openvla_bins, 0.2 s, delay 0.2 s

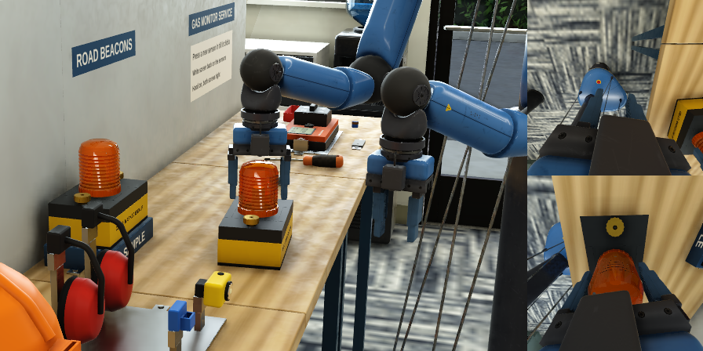R -9 29 1605, -2 96 27, -100 -2 -3, 82. L 210 87 1392, -2 96 27, -91 -13 39, 43. Base. Camera 1426, 3 -96 -27

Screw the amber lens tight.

128 128 128 128 122 127 208 128 128 128 128 128 128 116 128 128 128
